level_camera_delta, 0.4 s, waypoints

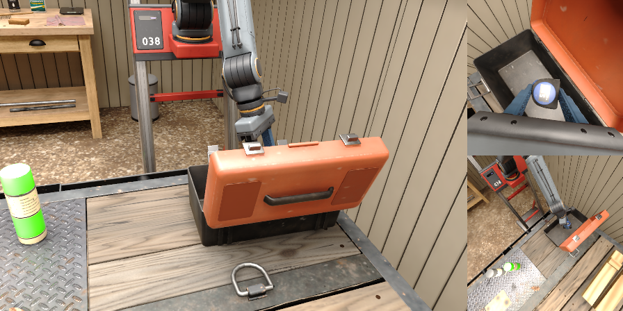R 129 554 836, 32 93 -18, -47 -1 -88, 67. Camera 713, 3 52 85, 100 -7 0

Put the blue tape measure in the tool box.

R504580499499502499488
